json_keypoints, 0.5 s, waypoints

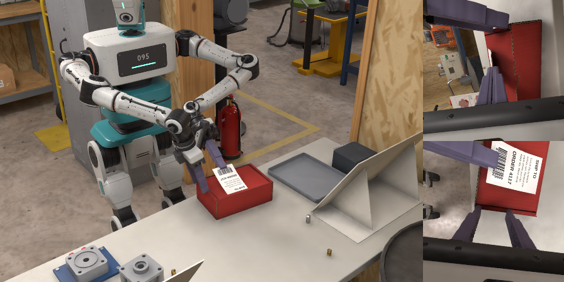R 615 -49 908, 2 26 -96, 100 -9 0, 54. L 602 48 935, 90 -9 -42, -42 4 -91, 0. Base. Camera 1757 -737 1812, -73 47 -49, 55 84 -2
{"right": {"points": [612.3, -80.8, 1023.8, 577.9, -46.1, 908.0, 652.0, -52.5, 908.0]}, "left": {"points": [493.4, 59.1, 985.8, 597.4, 48.5, 926.0, 605.8, 47.7, 944.2]}, "base": [0.0, 0.0, 0.000]}

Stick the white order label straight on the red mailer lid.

{"right": {"points": [612.0, -80.4, 1017.2, 577.1, -46.6, 901.3, 651.4, -53.1, 901.0]}, "left": {"points": [493.0, 60.0, 962.2, 594.1, 49.5, 896.4, 608.0, 48.1, 926.3]}}
